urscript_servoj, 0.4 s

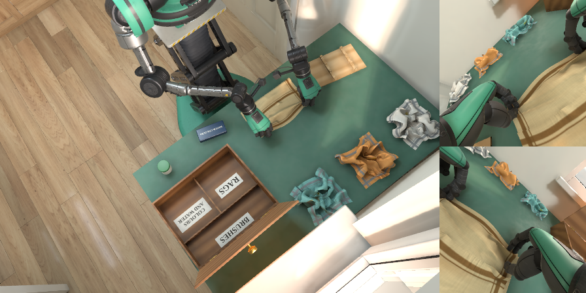R joints 23 12 -44 89 1 -68 40, 491 -19 816, -2 0 -100, 99 12 -2, 24, tips 15 28 124, 24 66 126, 6 67 126, -10 40 66, -21 39 60. L joints 16 30 -29 96 19 -61 24, 500 191 815, -4 1 -100, -99 12 4, 0, tips 16 -45 122, 23 -55 124, 6 -55 123, -10 -43 56, -22 -41 51. Torso joints 345. Base. Camera 946 -360 2203, -34 11 -93, 59 80 -12
servoj([0.4038, 0.2130, -0.7699, 1.5595, 0.0237, -1.1796, 0.6922]) # right
rq_move(192) # right
set_thumb([0.015, 0.028, 0.124]) # right
set_index([0.024, 0.066, 0.126]) # right
set_middle([0.006, 0.067, 0.126]) # right
set_ring([-0.010, 0.040, 0.066]) # right
set_little([-0.021, 0.039, 0.060]) # right
servoj([0.2714, 0.5224, -0.5006, 1.6714, 0.3273, -1.0635, 0.4212]) # left
rq_move(255) # left
set_thumb([0.016, -0.045, 0.122]) # left
set_index([0.023, -0.055, 0.124]) # left
set_middle([0.006, -0.055, 0.123]) # left
set_ring([-0.010, -0.043, 0.056]) # left
set_little([-0.022, -0.041, 0.051]) # left
set_torso([0.345])
set_base([0.000, 0.000, 0.0000])

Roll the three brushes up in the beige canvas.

servoj([0.4107, 0.2088, -0.7678, 1.5459, 0.0283, -1.1751, 0.6876]) # right
rq_move(201) # right
set_index([0.024, 0.063, 0.125]) # right
set_middle([0.006, 0.066, 0.126]) # right
set_ring([-0.010, 0.041, 0.066]) # right
set_little([-0.020, 0.039, 0.060]) # right
rq_move(254) # left
set_thumb([0.016, -0.048, 0.121]) # left
set_index([0.022, -0.052, 0.123]) # left
set_middle([0.006, -0.053, 0.123]) # left
set_little([-0.022, -0.042, 0.051]) # left
set_base([0.000, 0.000, 0.0001])
